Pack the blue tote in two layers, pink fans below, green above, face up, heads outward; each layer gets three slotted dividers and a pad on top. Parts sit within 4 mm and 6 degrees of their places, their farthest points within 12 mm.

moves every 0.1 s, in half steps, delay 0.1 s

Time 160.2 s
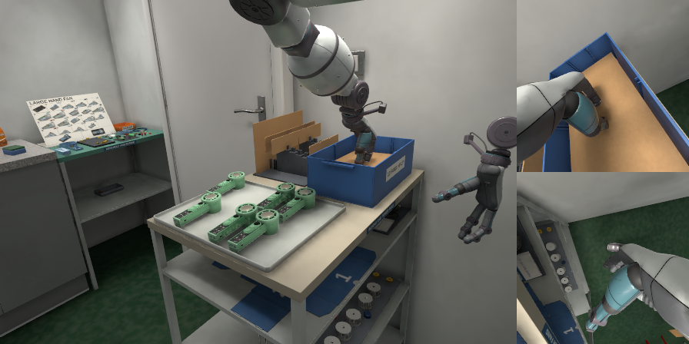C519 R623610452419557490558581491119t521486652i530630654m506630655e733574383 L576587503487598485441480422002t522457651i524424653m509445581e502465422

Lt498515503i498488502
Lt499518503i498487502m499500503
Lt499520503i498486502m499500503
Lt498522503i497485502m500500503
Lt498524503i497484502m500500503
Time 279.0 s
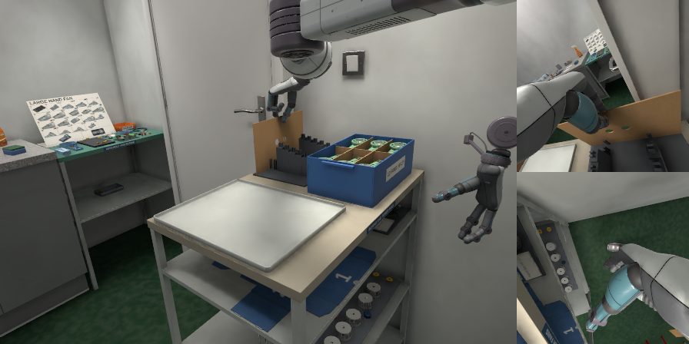C519 R623610452419557490558581491119t521486652i530630654m506630655e733574383 L516554567486598512588518456000t521455653i524428655m508446593e518484437

hold
Lt500495500i500504500
L500498500t500498499
L498484500497500495500t501492497i501508497m500500497e498484500
L497466503495500489500t502486494i503515494m500501496e496476501
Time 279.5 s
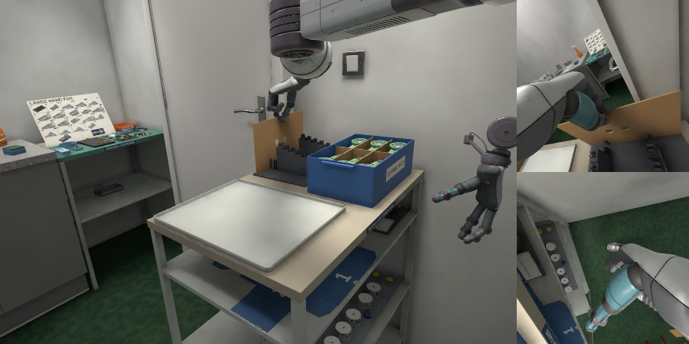C519 R623610452419557490558581491119t521486652i530630654m506630655e733574383 L516554567486598512588518456000t521451653i524431655m508446593e518484437

L495450503496500491500t502483494i503516494m500501496e496472499
L498448500496500493500i503515494m500500496e496472499
L501428496497498495500m500500496e493462497
L505408488497494497500m500500496e493452496
L512400474495488495500m500500496e492448494
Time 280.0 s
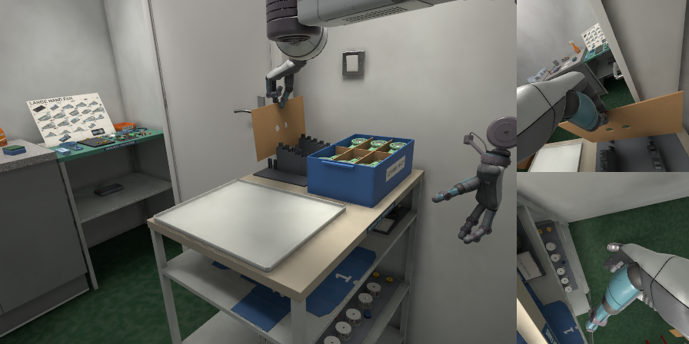C519 R623610452419557490558581491119t521486652i530630654m506630655e733574383 L516538567493599509589510456000t521450653i526433654m508446586e517476437

L521402458494480491500e492448492
L529414440491470490500m500500496e489454490
L534426426490464486500e489464490
L539446415488458482500m500499497e487478487
L542454408489454480500e486468483
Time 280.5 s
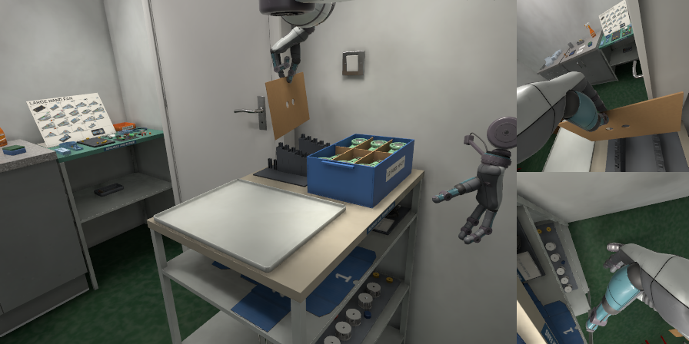C519 R623610452419557490558581491119t521486652i530630654m506630655e733574382 L524515552502600503598499480000t521450653i526433654m508446581e514464434

L546472401489452480500e482454476
L546478399491450478500t503485495m500499499e478438466
L545490397494450477500e471436456
L545496395496450476500e470436450
L546500392496450476500e468434442
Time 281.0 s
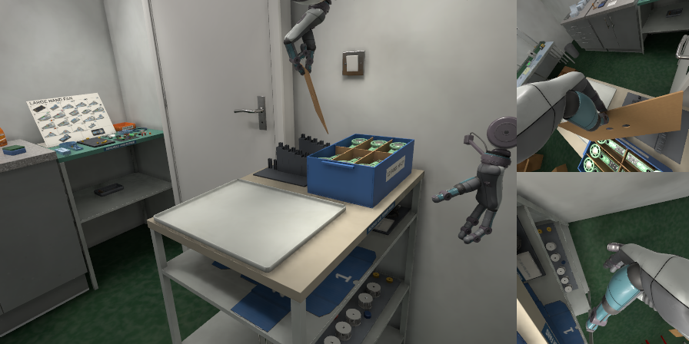C519 R623610452419557490558581491119t521486652i530630654m506630655e733574383 L537509525520598504595479524000t522450653i526433654m508445579e507451425

L546500392498450476500e468430434
L548506392502450475500e470430427
L545502397505452476500e469442421
L534504420502464481500e474476442
L522510447499476488500e477502462
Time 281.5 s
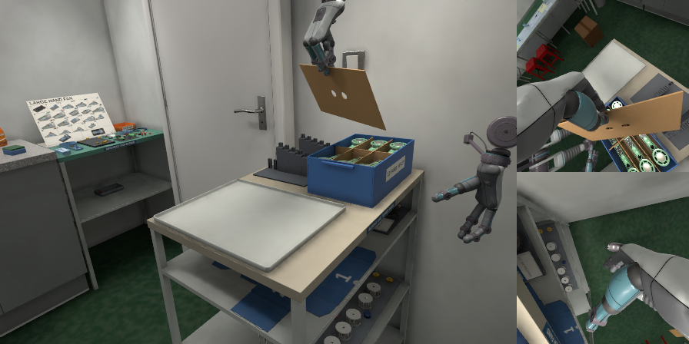C519 R623610452419557490558581491119t521486652i530630654m506630655e733574383 L550509498534591521569460560000t522450653i526433654m508444579e498433406

L517508467500482492500e485498473
L517506469502486491500e505448470
L519504467502486491500e529394468
L520502462503484493500e548370468
L521508458504482493500e561370473
